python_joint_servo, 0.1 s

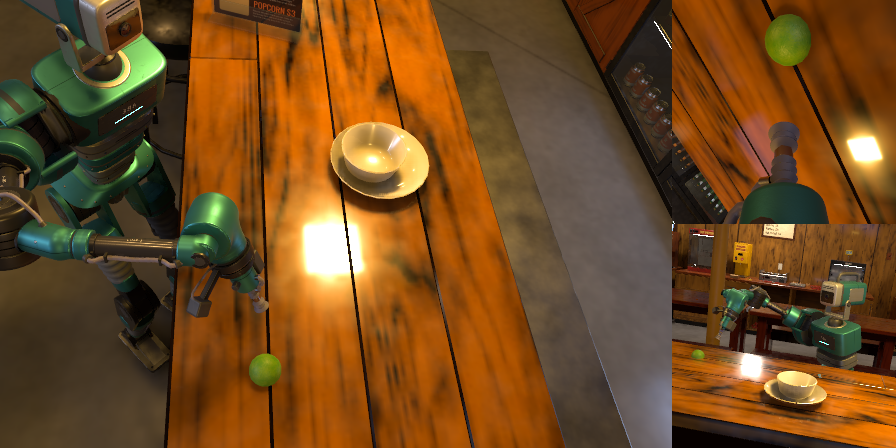R joints 133 33 -108 72 -82 70 -78, 565 -130 1158, 49 6 -87, -77 -43 -47, 40. Torso joints 465. Camera 838 -439 2007, -28 50 -82, 77 63 12
arm.servo_j([2.330, 0.568, -1.888, 1.252, -1.434, 1.216, -1.361])
arm.gripper.move(0.040)
torso.move(0.465)

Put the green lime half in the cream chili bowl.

arm.servo_j([2.310, 0.598, -1.899, 1.181, -1.437, 1.241, -1.399])
